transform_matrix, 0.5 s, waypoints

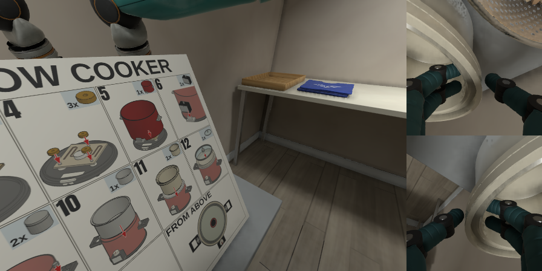R 617 -20 121, 40 -12 -91, 27 96 -1, 23, tips 0 -21 146, 12 18 147, -12 20 147. L 667 156 121, 40 -12 -91, 27 96 0, 25, tips 0 21 145, 12 -20 147, -12 -22 146. Base. Head -17 29. Camera 195 -26 273, 84 -25 -48, -29 -96 0
right matrix: -0.875 0.270 0.403 0.617 0.242 0.963 -0.122 -0.020 -0.420 -0.009 -0.907 0.121; gripper: 0.023; thumb: 0.000 -0.021 0.146; index: 0.012 0.018 0.147; middle: -0.012 0.020 0.147
left matrix: -0.874 0.270 0.405 0.667 0.243 0.963 -0.117 0.156 -0.422 -0.004 -0.907 0.121; gripper: 0.025; thumb: 0.000 0.021 0.145; index: 0.012 -0.020 0.147; middle: -0.012 -0.022 0.146
base: 0.000 0.000 0.000
head: -0.295 0.505

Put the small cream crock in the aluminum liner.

right matrix: -0.874 0.270 0.403 0.617 0.242 0.963 -0.122 -0.020 -0.421 -0.009 -0.907 0.121; gripper: 0.001; thumb: 0.000 -0.011 0.144; index: 0.012 0.008 0.145; middle: -0.012 0.011 0.145
left gripper: 0.001; thumb: 0.000 0.013 0.146; index: 0.012 -0.017 0.147; middle: -0.012 -0.013 0.147
head: -0.293 0.505
